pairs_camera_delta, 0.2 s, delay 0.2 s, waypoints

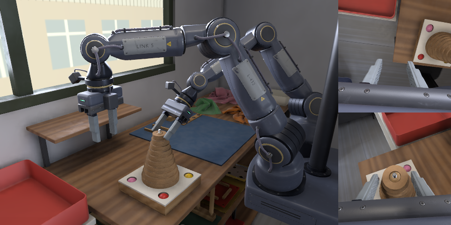R -27 70 895, -58 80 -16, -58 -27 77, 66. L -172 56 689, 1 94 34, 56 -28 77, 50. Base. Camera 591, 0 -94 -34

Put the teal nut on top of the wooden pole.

R: position x=+43 y=-49 z=+97 rotation rx=+0.0 ry=+6.5 rz=+2.5 grip=-10 | L: position x=+1 y=-1 z=+0 rotation rx=+0.2 ry=+0.2 rz=+0.7 | base forward=+1 left=+1 turn_left=+0.0
